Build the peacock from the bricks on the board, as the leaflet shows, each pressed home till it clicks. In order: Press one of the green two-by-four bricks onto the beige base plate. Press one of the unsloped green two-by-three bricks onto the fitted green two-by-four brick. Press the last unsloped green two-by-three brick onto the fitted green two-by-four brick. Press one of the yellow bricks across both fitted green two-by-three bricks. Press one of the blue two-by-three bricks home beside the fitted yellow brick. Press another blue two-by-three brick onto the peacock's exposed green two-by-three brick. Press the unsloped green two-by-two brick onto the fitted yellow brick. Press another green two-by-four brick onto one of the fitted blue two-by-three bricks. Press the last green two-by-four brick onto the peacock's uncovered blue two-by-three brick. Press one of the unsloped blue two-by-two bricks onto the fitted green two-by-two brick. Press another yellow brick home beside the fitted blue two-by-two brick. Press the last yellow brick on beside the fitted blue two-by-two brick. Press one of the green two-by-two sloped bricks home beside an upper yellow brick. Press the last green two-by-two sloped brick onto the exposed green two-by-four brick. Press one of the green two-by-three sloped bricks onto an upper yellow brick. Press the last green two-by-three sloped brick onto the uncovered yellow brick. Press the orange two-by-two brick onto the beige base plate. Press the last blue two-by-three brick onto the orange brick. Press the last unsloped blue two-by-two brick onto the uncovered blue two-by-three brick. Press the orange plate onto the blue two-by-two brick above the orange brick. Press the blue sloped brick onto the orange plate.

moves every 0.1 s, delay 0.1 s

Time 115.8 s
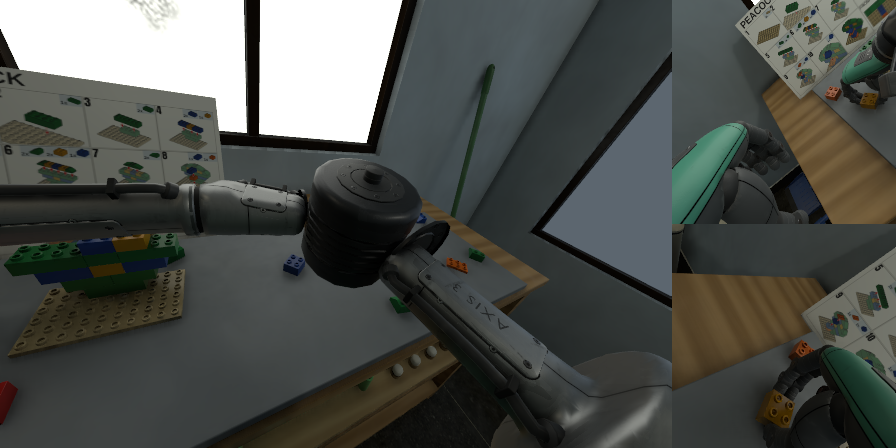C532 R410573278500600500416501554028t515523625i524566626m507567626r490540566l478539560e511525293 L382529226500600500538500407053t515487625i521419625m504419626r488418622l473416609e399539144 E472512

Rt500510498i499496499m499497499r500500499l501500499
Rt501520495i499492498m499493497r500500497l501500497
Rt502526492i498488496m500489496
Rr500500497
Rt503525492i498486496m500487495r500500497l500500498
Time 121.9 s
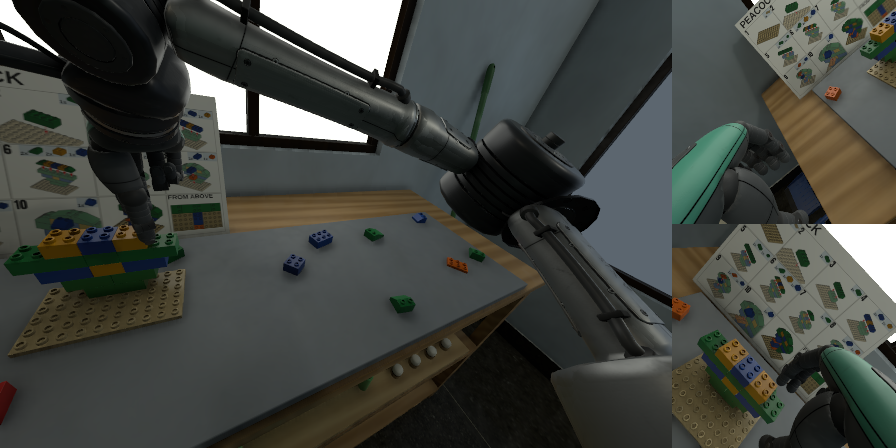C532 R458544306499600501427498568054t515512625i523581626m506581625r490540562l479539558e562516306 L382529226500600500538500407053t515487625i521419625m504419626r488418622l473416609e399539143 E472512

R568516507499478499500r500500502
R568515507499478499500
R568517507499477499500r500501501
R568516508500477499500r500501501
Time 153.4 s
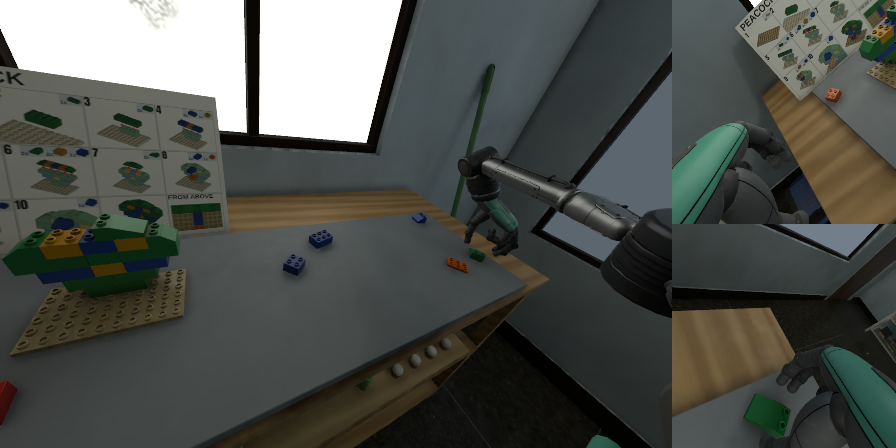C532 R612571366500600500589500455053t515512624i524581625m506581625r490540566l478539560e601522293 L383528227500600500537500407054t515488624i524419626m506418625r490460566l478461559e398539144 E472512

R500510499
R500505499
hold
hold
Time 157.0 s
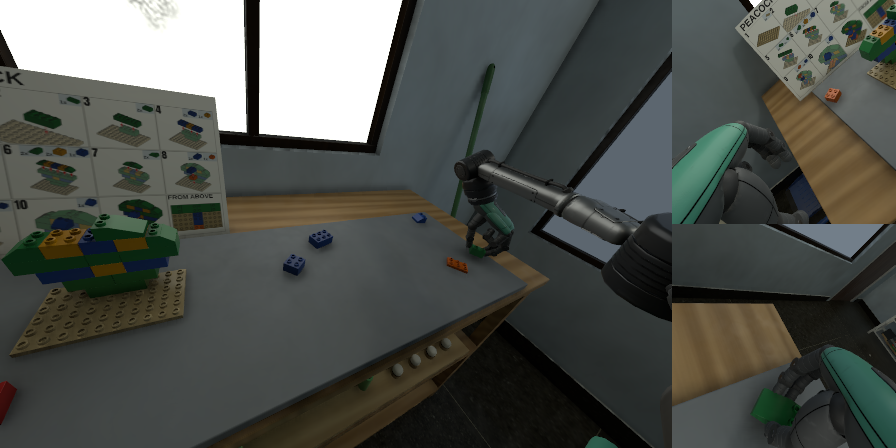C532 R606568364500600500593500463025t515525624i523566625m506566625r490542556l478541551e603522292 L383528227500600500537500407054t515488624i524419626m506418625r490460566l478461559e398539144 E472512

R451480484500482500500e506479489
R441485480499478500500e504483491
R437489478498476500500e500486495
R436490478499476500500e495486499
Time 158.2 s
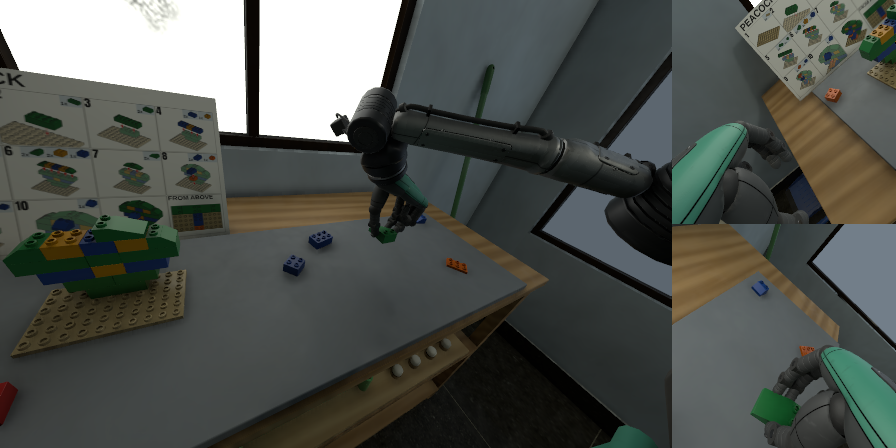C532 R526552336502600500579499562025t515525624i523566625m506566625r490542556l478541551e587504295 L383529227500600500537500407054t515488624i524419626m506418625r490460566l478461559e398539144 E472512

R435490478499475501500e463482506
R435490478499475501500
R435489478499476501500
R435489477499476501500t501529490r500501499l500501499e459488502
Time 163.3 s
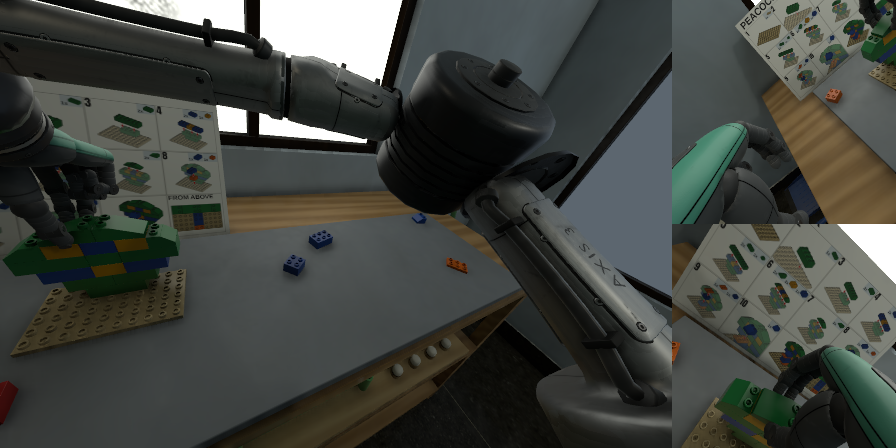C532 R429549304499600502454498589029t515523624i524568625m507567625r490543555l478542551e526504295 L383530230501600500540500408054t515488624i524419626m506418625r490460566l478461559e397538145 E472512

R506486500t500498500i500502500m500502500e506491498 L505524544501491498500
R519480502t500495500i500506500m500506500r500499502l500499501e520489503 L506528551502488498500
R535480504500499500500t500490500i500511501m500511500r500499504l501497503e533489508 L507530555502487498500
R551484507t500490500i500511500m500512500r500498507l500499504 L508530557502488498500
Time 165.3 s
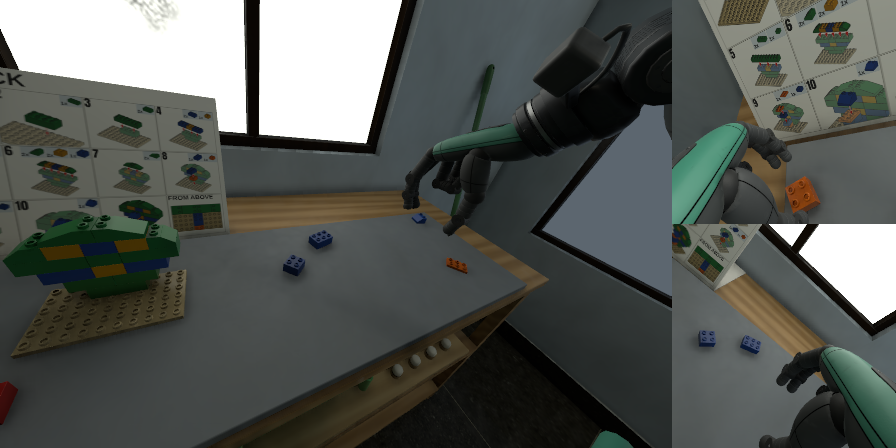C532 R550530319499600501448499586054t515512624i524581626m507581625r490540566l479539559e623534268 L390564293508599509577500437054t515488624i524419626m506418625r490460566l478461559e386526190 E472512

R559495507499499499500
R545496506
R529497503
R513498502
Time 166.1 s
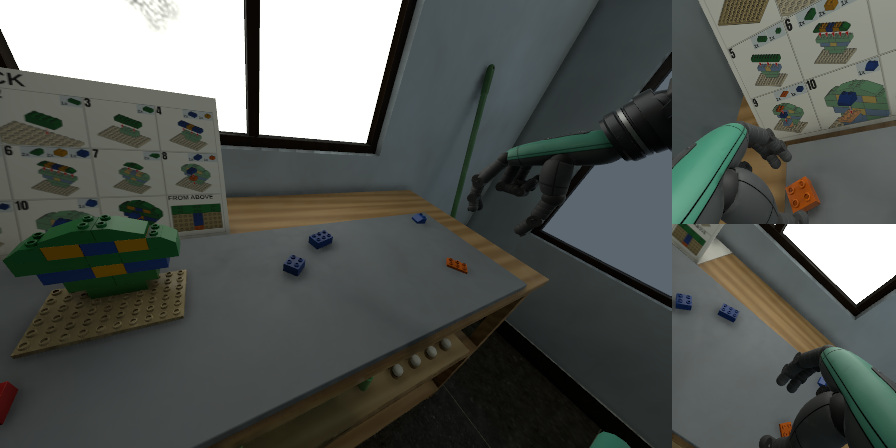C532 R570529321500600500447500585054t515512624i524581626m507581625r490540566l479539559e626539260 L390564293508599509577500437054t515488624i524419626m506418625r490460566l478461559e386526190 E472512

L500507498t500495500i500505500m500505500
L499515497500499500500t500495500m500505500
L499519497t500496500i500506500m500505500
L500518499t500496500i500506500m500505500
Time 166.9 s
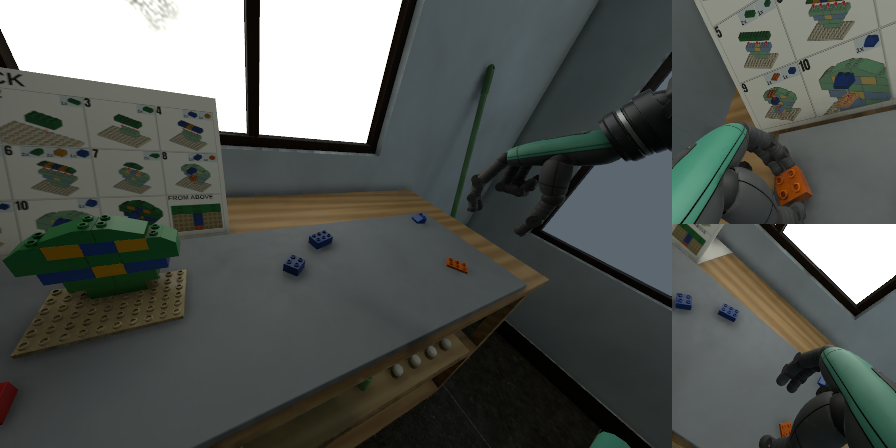C532 R570529321500600500447500585054t515512624i524581626m507581625r490540566l479539559e626539260 L389573293508599509578500437032t515479624i524432626m506430625r490460566l478461559e385529189 E472512

Lt500496500i500506500m500505500
Lt500501500i500501500m500505500
Lt500499500i500503499m500501500
Lt500489498i499506498m500503498r500500499l501500499
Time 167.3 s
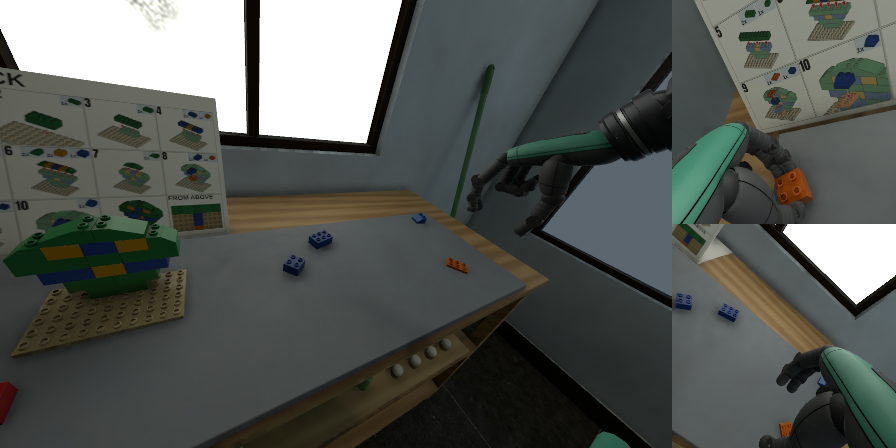C532 R570529321500600500447500585054t515512624i524581626m507581625r490540566l479539559e626539260 L389573293508599509578500437030t515479625i524435626m506434626r490460566l478461559e385529189 E472512

Lt501479495i499510497m500506497r500500497l501500497
Lt502473492i498513496m500510496
L500498499r500500497
L501489499t503475493i498514496m499511496r500500497l501499497
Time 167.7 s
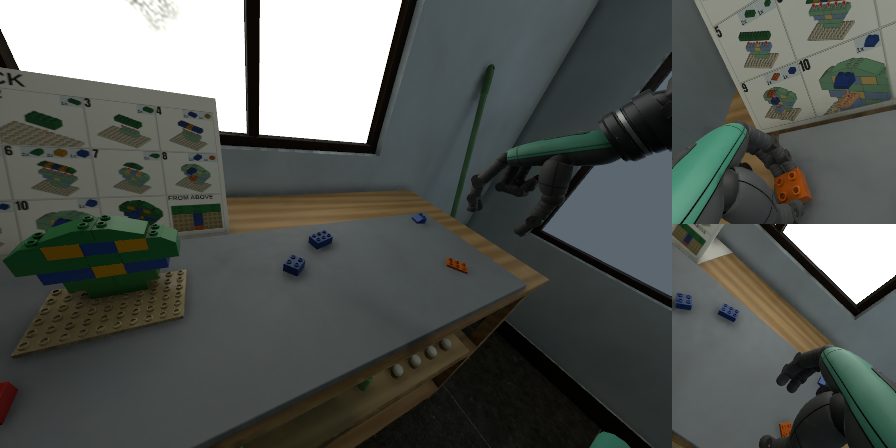C532 R570529321500600500447500585054t515512624i524581626m507581625r490540566l479539559e626539260 L389573292508599509578500437026t515476624i524435626m507434625r490460563l479461557e385529189 E472512

L501476500
L500457501r500500497e502485504
L499441500r500499497l500500498
L500433500
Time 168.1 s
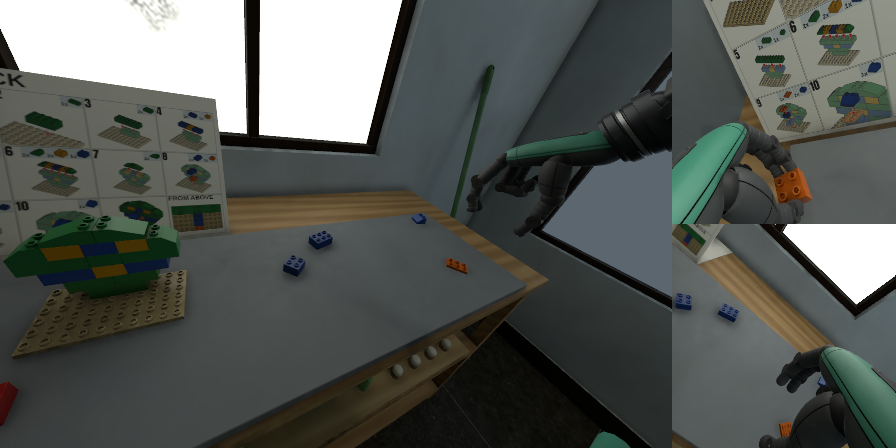C532 R570529322500600500447500585054t515512624i524581626m507581625r490540566l479539559e626539260 L389556293508599510578500437026t515476624i524436626m506434625r490460560l479460554e386524190 E472512

L501437500r500499497l500500498
L500451501
L500468500e504487506
L500484500t504475493r500499499l500499499e503490503
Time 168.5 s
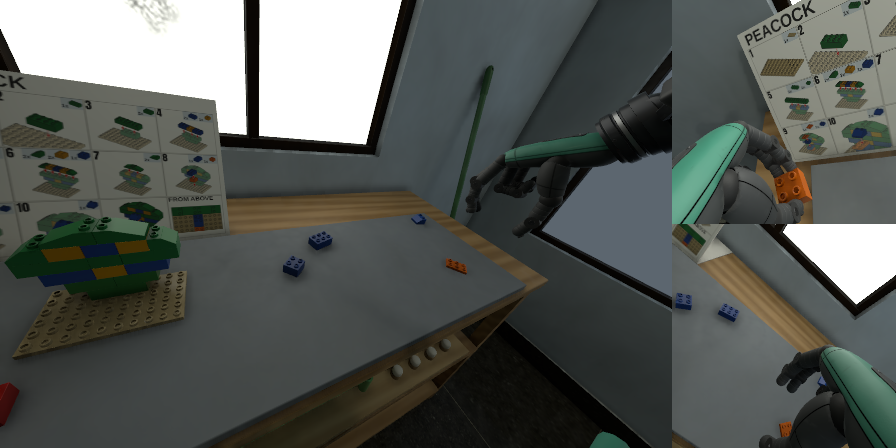C532 R570529321500600500447500585054t515512624i524581626m507581625r490540566l479539559e626539260 L390534293508599509578500437026t515476624i524436626m506434625r490459557l479460552e388517194 E472512

hold
hold
Lr499499499l500499499
L500500499
B500496500
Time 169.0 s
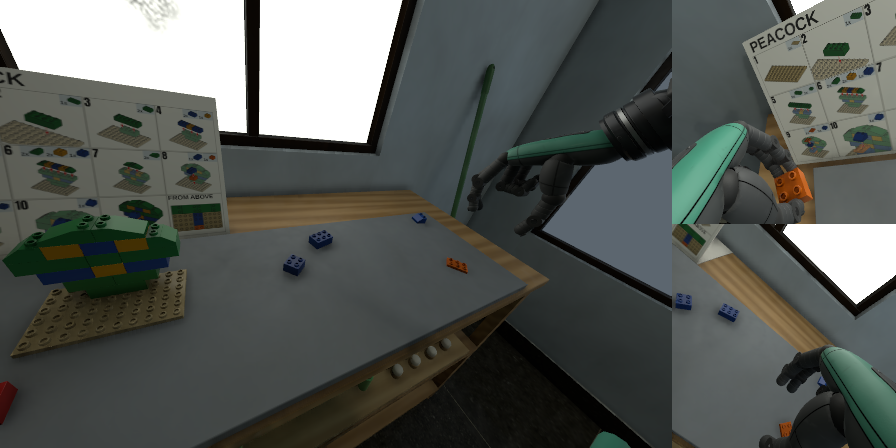C532 R570528321500600500447500585054t515512624i524581626m507581625r490540566l479539559e626539260 L390533293508599509578500437026t515476624i524436626m506434625r490458556l478459551e388515194 E472512

B500489500
B500482501
B500475501
B500468501
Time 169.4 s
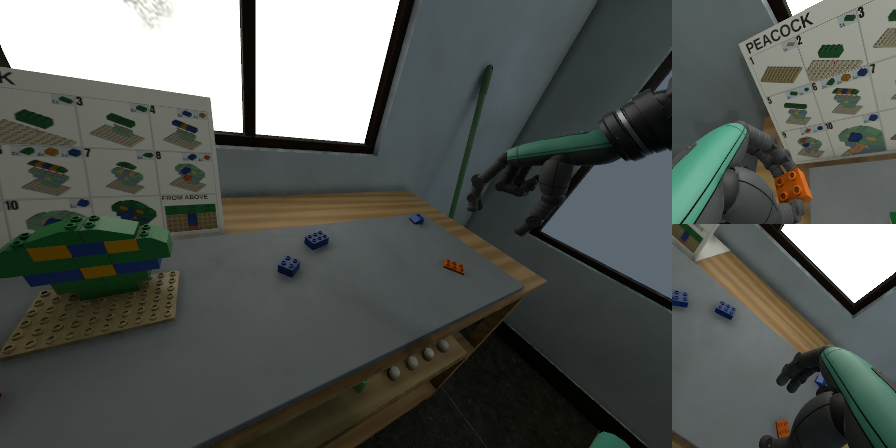C532 R570528321500600500447500585054t515512624i524581626m507581625r490540566l479539559e628539261 L390533292508599509578500437026t515476624i524436626m506434625r490458556l478458551e390516195 E472512

B500461501
B500455501
B500450501
B500445501
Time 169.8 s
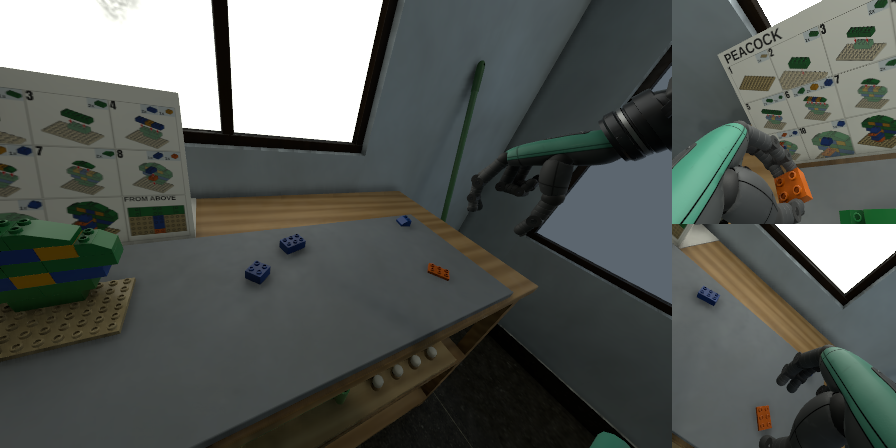C532 R570528321500600500447500585054t515512624i524581626m507581625r490540566l479539559e629539262 L390533292508599509578500437026t515476624i524436626m506434625r490458556l478458551e391516195 E472512

R501500500 B500440502
B500437502
B500435501
B500433501
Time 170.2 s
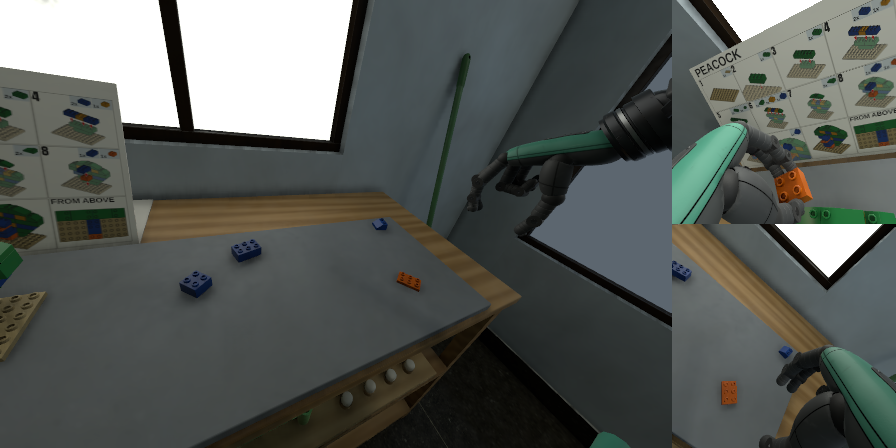C532 R570529321500600500447500585054t515512624i524581626m507581625r490540566l479539559e626539260 L390533292508599509578500437026t515476624i524436626m506434625r490458556l478458551e388516194 E472512

B501432502
B501432502
B500433502
B500435502
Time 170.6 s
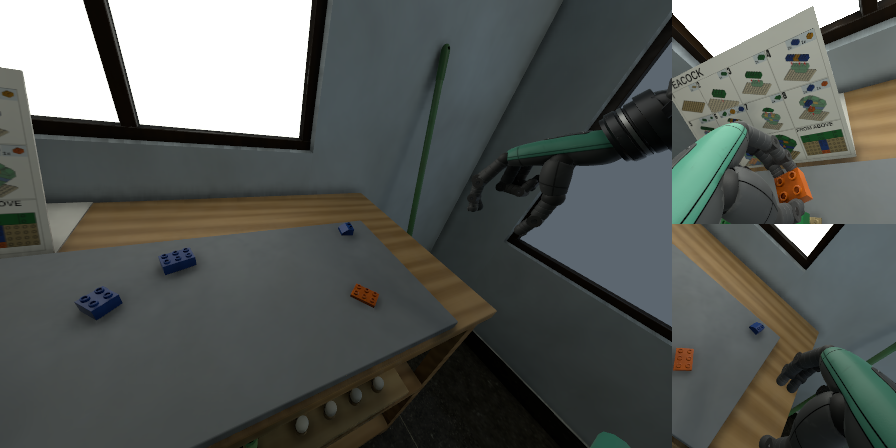C532 R570529321500600500447500585054t515512624i524581626m507581625r490540566l479539559e629539262 L390533292508599509578500437026t515476624i524436626m506434625r490458556l478458551e391516195 E472512

B500438502
B500441501
B500445501
B500451501
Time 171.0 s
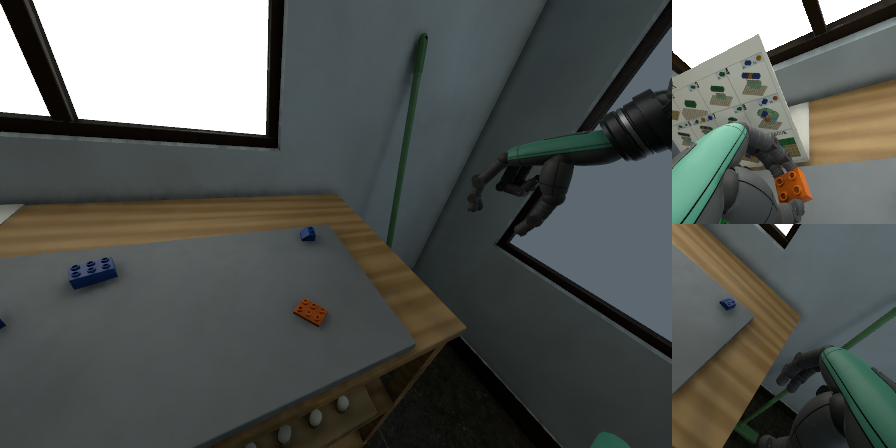C532 R570529321500600500447500585054t515512624i524581626m507581625r490540566l479539559e628539262 L390533292508599509578500437026t515476624i524436626m506434625r490458556l478458551e390516195 E472512

B500456501
B500462501
B500469501
B500476501
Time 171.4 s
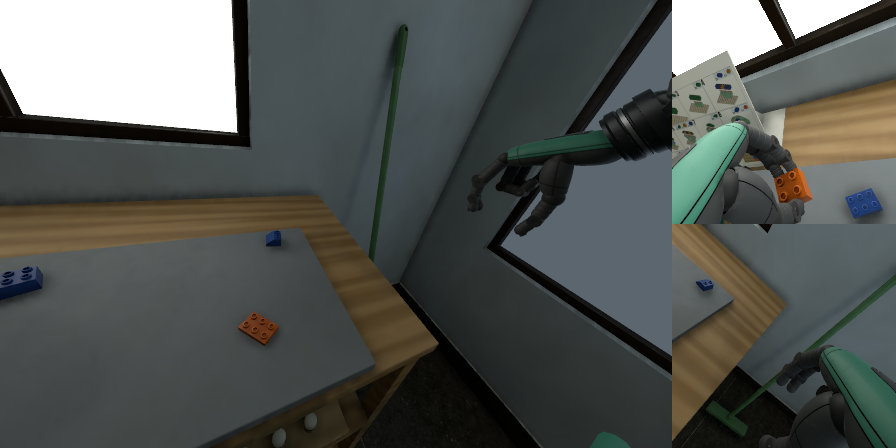C532 R570529321500600500447500585054t515512624i524581626m507581625r490540566l479539559e627539261 L390533292508599509578500437026t515476624i524436626m506434625r490458556l478458551e389516194 E472512

B500483501
B500490500
hold
hold
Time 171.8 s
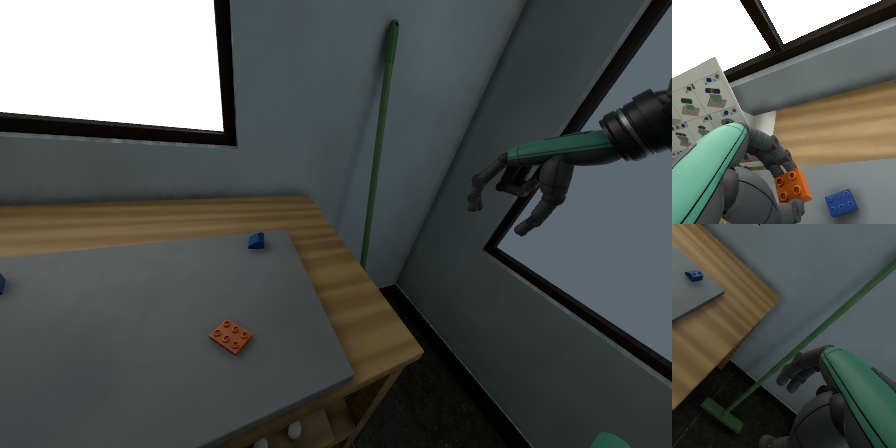C532 R570529321500600500447500585054t515512624i524581626m507581625r490540566l479539559e626539260 L390533292508599509578500437026t515476624i524436626m506434625r490458556l478458551e388516194 E472512

hold
hold
hold
hold
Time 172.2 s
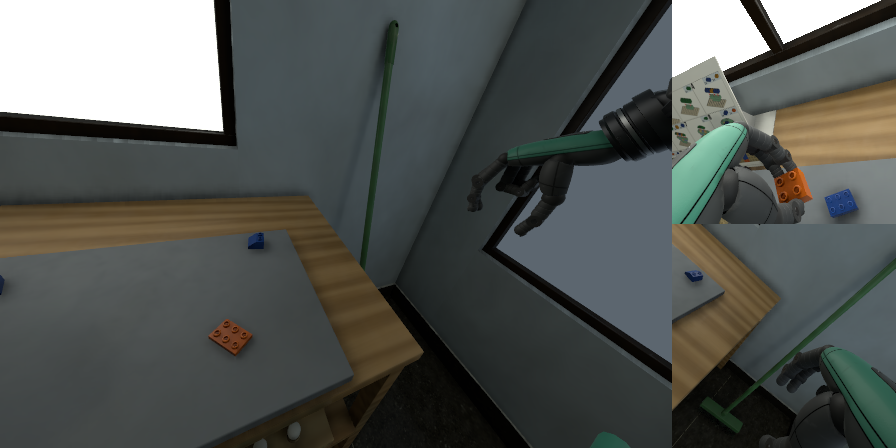C532 R570529321500600500447500585054t515512624i524581626m507581625r490540566l479539559e626539260 L390533292508599509578500437026t515476624i524436626m506434625r490458556l478458551e388516194 E472512

hold
L494501494500497500500
L487502486500493500500
L476505475500487500500
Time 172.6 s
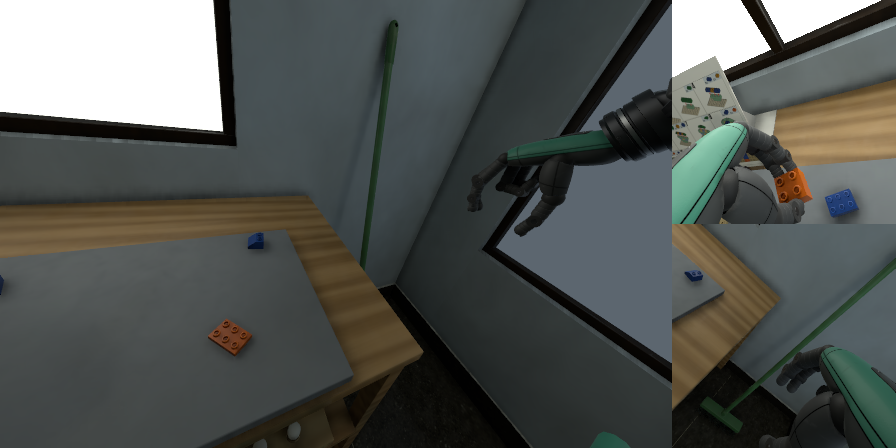C532 R570529321500600500447500585054t515512624i524581626m507581625r490540566l479539559e626539260 L388534291507599509580500440026t515476624i524436626m506434625r490458556l478458551e387516192 E472512

L465507466500482500500
L458508459500478500500
L457508457500477500500
L456508456500477500500e501509473
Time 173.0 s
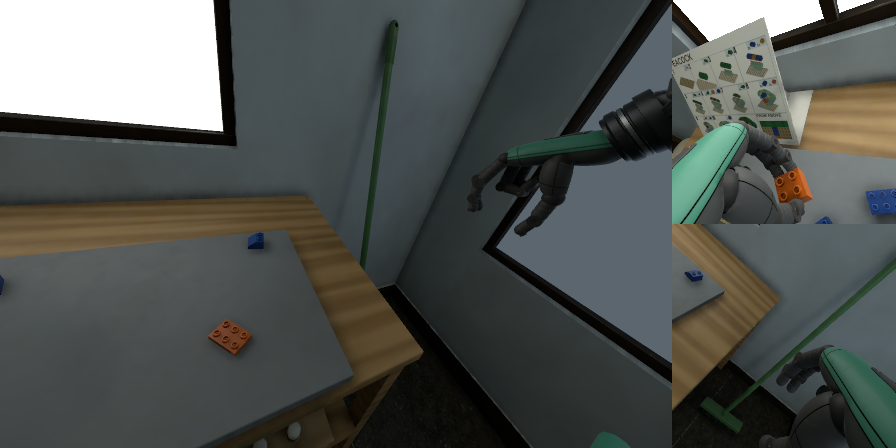C532 R570529321500600500447500585054t515512624i524581626m507581625r490540566l479539559e626539260 L370537273504599512595500468026t515476624i524436626m506434625r490458556l478458551e386522180 E472512

L456509456499477500500t503475492i497515495m500510497r500499500e502507474
L456509456499476500500
L456509456499476500500
L455509456499476500500
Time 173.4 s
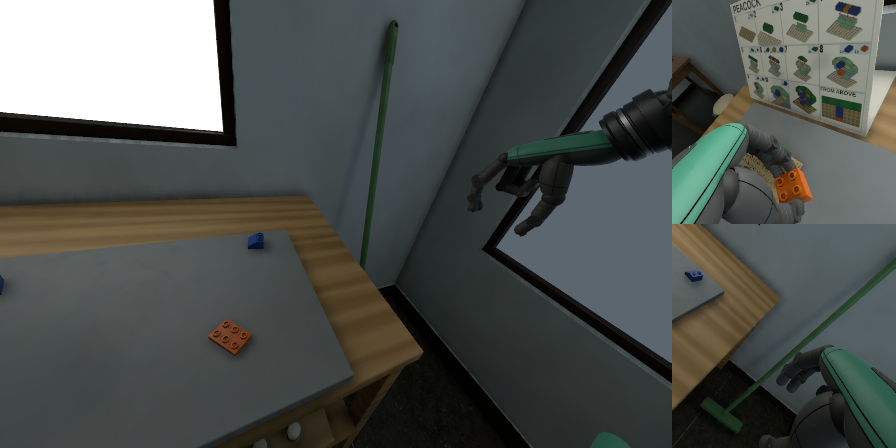C532 R570529321500600500447500585054t515512624i524581626m507581625r490540566l479539559e626539260 L353541256501599513600499499026t515476624i523435626m506434625r490457556l478458551e387526170 E472512

L456509457500477500500
L459511461500478500500
L462514466499480500500
L471522480499486500500
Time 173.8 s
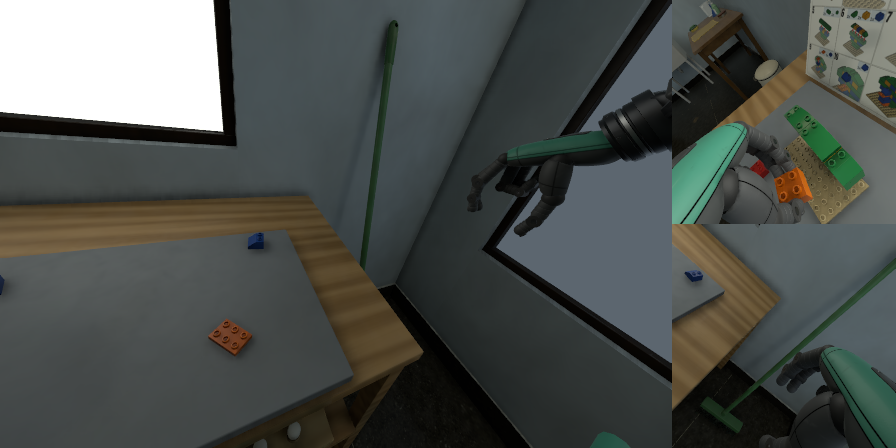C532 R570529321500600500447500585054t515512624i524581626m507581625r490540566l479539559e626539261 L335546238498599512595498532026t515476624i523435626m506434625r490457556l478458551e388529166 E472512

L481530493500492501500
L489534504500496501500
L494533508
L497525508
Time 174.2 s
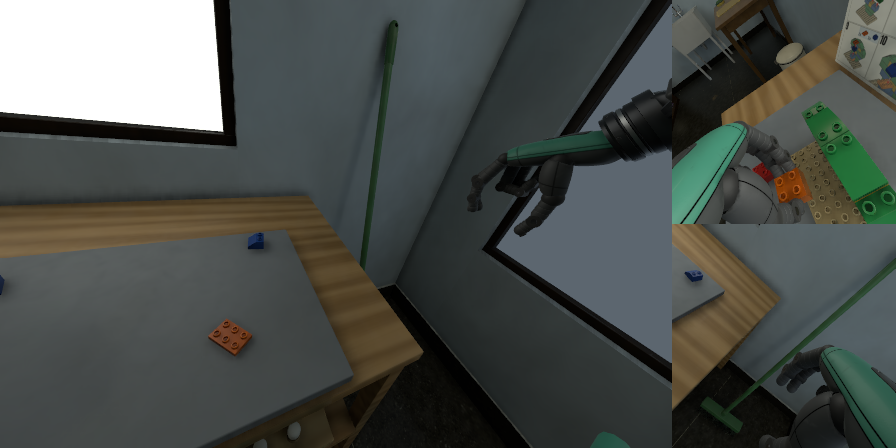C532 R570529321500600500447500585054t515512624i524581626m507581625r490540566l479539559e626539260 L327559236497599512590498543026t516476624i523435626m506434625r490457556l478458551e388531166 E472512

L498515505
L499507502
hold
L501500500
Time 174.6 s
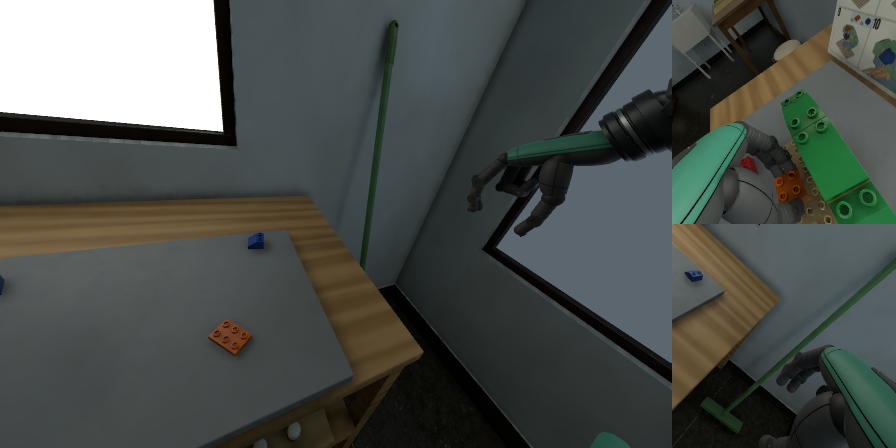C532 R570529321500600500447500585054t515512624i524581626m507581625r490540566l479539559e626539260 L326565238496599512590498543026t516476624i523435626m506434625r490457556l478458551e388531167 E472512

hold
hold
hold
L495503504500498501500
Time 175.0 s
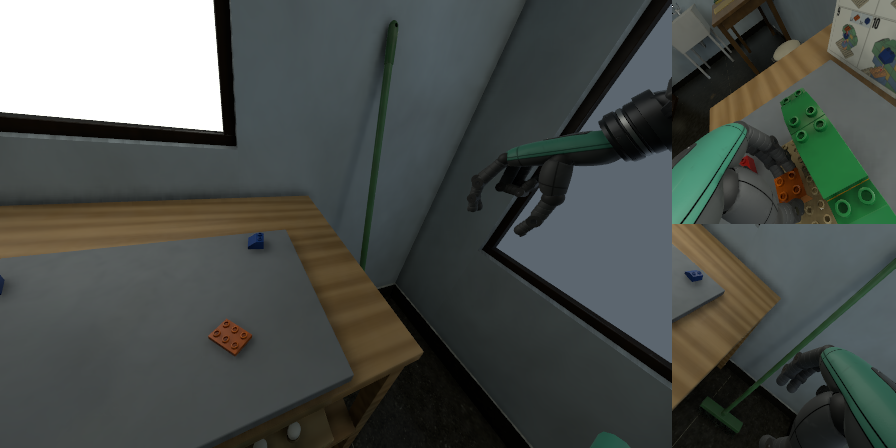C532 R570529321500600500447500585054t515512624i524581626m507581625r490540566l479539559e626539260 L326565238496599512590499543026t516476624i523435626m506434625r490457556l478458551e388531167 E472512

L491507508500496502500
L492509509
L495508508
L498506506
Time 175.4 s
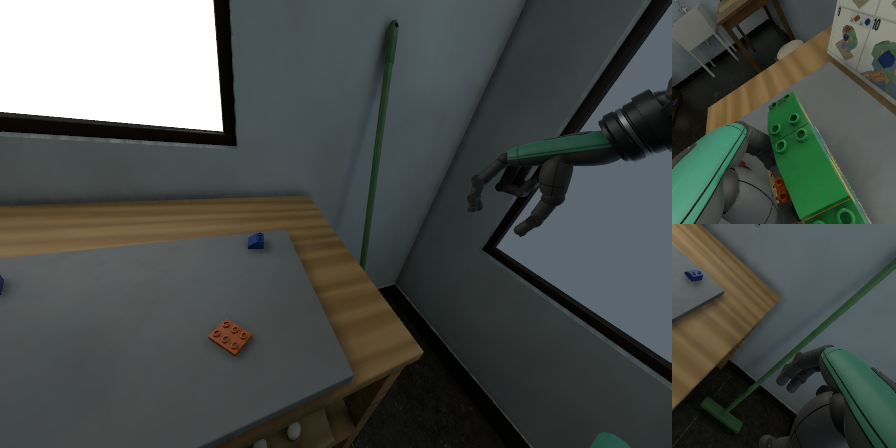C532 R570529321500600500447500585054t515512624i524581626m507581625r490540566l479539559e626539260 L323568241494599511589500546026t516476624i523435626m506434625r490457556l478458551e387531171 E472512

L499505504e498495504
L499503502e500496502
L500502501
L500503500
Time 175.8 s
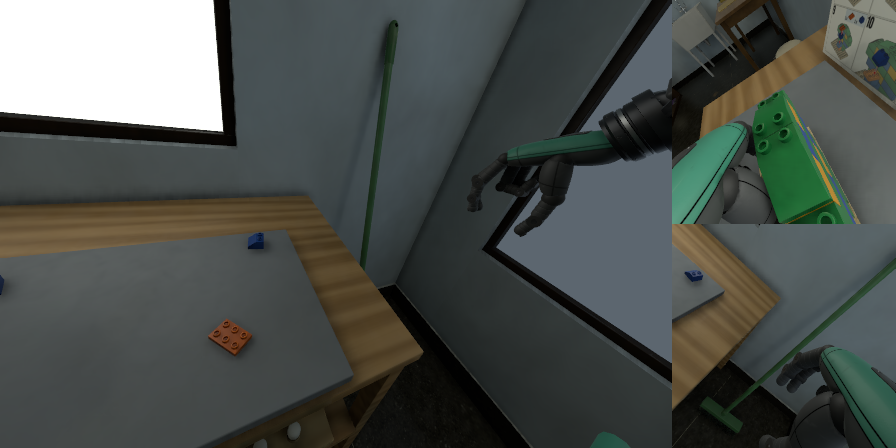C532 R570529321500600500447500585054t515512624i524581626m507581625r490540566l479539559e626539260 L323570243494599511589500546026t516476624i523435626m506434625r490457556l478458551e386530172 E472512

L500503499
L500504499
L499506499499500500500
L499507499
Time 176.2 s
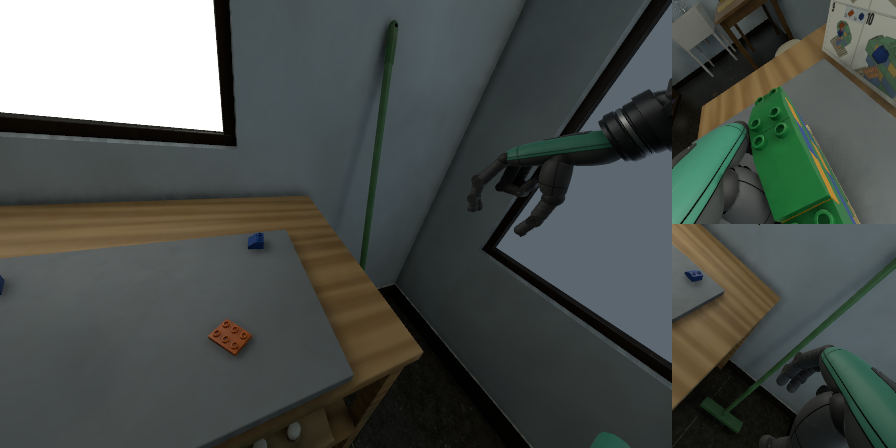C532 R570529321500600500447500585054t515512624i524581626m507581625r490540566l479539559e626539261 L322571243494599511589500546026t516476624i523436626m506435625r490457556l478458551e386530172 E472512

L499509499t502475493m499510496
L499509499
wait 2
E507500
E528500
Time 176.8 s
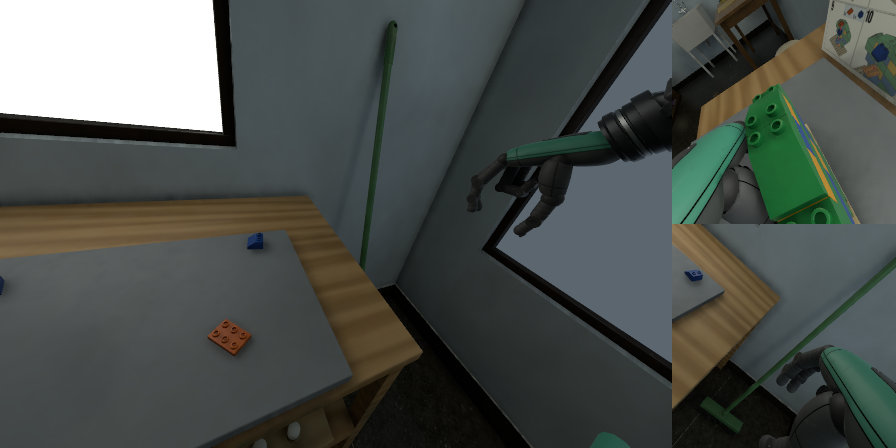C532 R570529321500600500448500585054t515512624i524581626m507581625r490540566l479539559e626539260 L322572243494599511589501545026t515476624i523436626m506435625r490457556l478458551e386531172 E472512

E559500
E593500
Lt501475492i499514495 E621500
E639500
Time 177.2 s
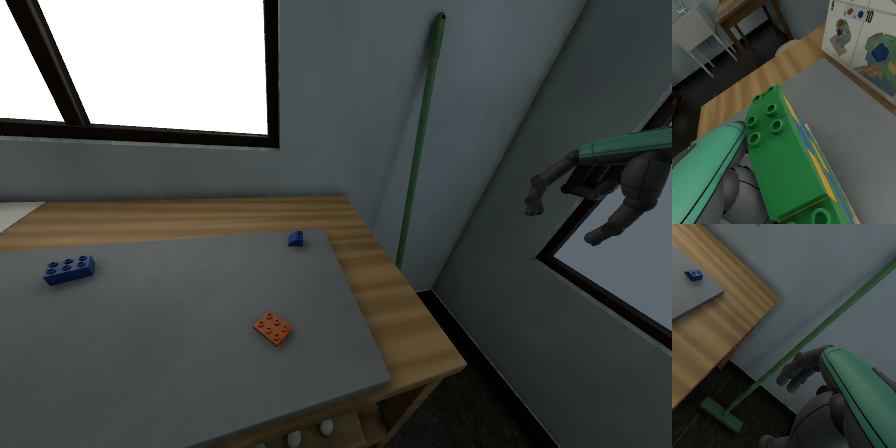C534 R593528301500600500470500595054t515512624i524581626m507581625r490540566l479539559e631539229 L333571287497599512598501522026t515476624i523436626m506435625r490457556l478458551e377530203 E487512

E644500
E636500
L499506500 E616501
E586501
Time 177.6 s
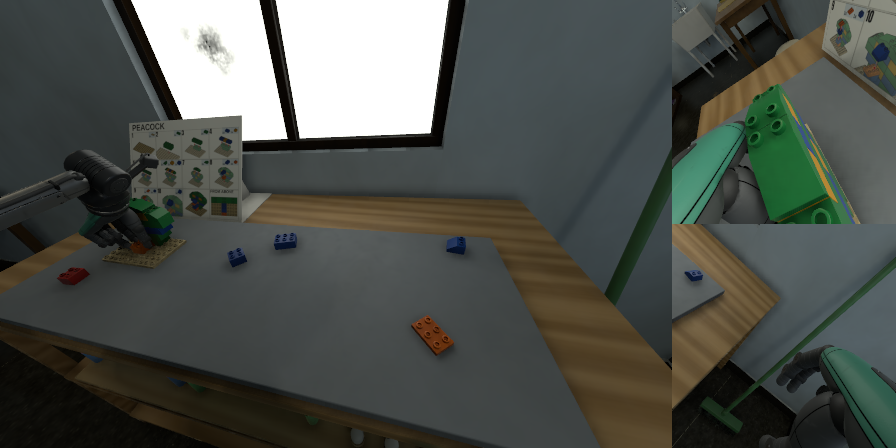C533 R621529241500600500526500597054t515512624i524581626m507581625r490540566l479539559e615539159 L394572367504599512594500467026t515476624i524436625m506435625r490457556l478458551e386531272 E522512

E551500
L499506500499500500500
hold
hold
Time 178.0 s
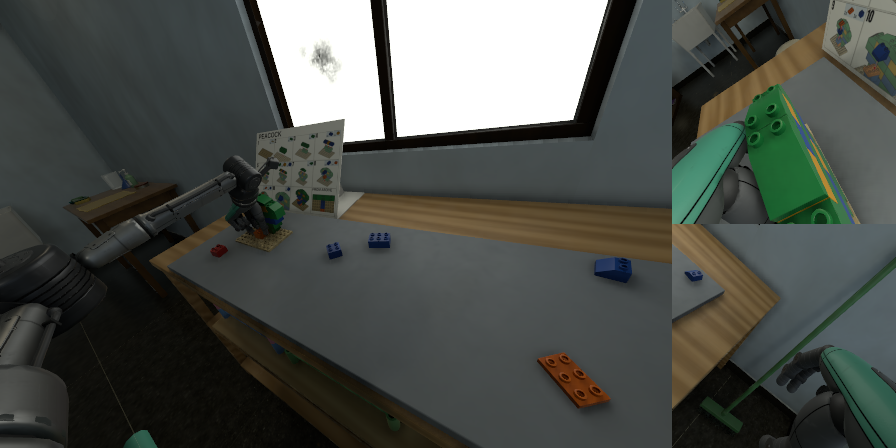C530 R622530214500600500546500589054t515512624i524581626m507581625r490540566l479539559e598541135 L428574387507599511585500447026t515476624i524436625m506435625r490457556l478458551e400532296 E535512

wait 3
L499504500t501482496i498509498m500507498
L499501500500500500500t500495499i499503499m500502499
L500500500t500501500i500499500m500499500
L499498500t500501500m500499500
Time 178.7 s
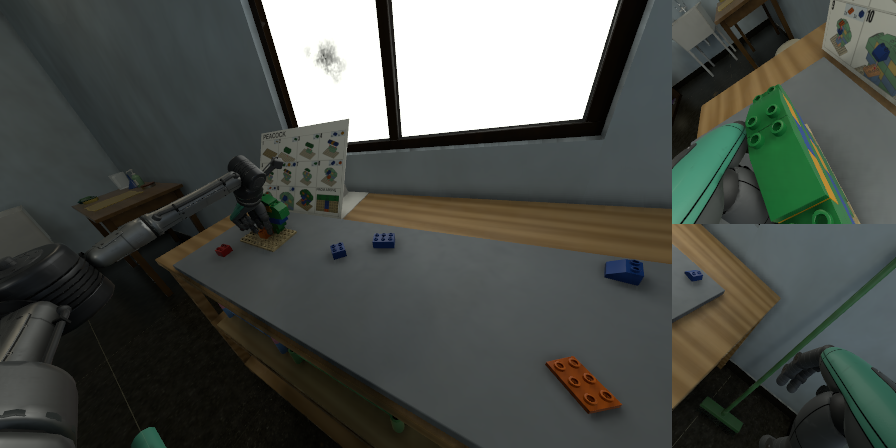C530 R622530214500600500547500588054t515512624i524581626m507581625r490540566l479539559e598541135 L429573387507599511585500447028t515478624i524435625m506434625r490457556l478458551e400532296 E535512

L499490498t500501500i500498500m500498500
L497478496t500502500i500498500m500498500
L496460494t500505500i500492500m500493500r500501502l500501501
L494446491t500510500i500486500m500487500r500502504l500501503
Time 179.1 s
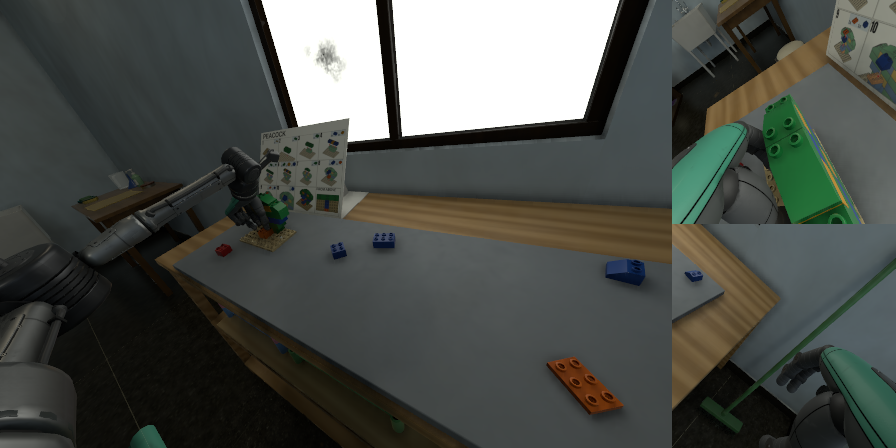C530 R622530214500600500547500588054t515512624i524581626m507581625r490540566l479539559e598541135 L427561385507599511584500446037t515482624i524430626m506429625r490458557l478459551e400531296 E535512

L495438489500501500500i500487500m500488500r500501503l501502506
L499441488500503500500t500505500r500501506l500501504
L514459486499508500500t500501500
L531480484499514501500r500500504l500500502e502493499
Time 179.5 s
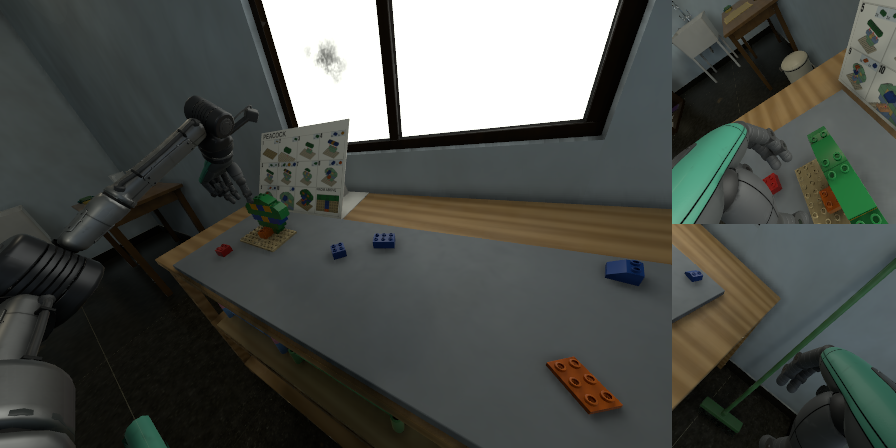C530 R622530214500600500547500588054t515512624i524581626m507581625r490540566l479539559e598541135 L429541380508599511581500442054t515488624i524419626m506419625r490459562l478460556e401527296 E535512

L547500482500520501500r500500502e499497498
L558512480500524500500r500500502
L562519479499526500500l501500502
L563519479499527499500
